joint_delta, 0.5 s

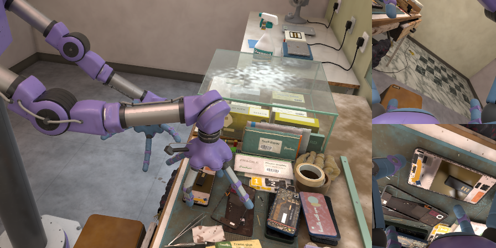R joints 49 12 48 46 -118 -11, 740 -402 32, 3 -3 -100, 74 67 0, 135, tips 0 -77 179, 146 0 157, 0 77 179, -146 0 157. L joints 45 -12 13 119 -117 91, 549 -155 35, -32 -95 4, -10 7 99, 195, tips 0 137 159, 138 0 162, 0 -138 162, -138 0 162. Camera 539 -1075 725, 16 81 -56, 99 -16 4

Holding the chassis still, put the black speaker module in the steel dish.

R501499481484526481501t500501500i500500500m500500500r500500500 L501500497500500499500t500500500i500500500m500500500r500500500
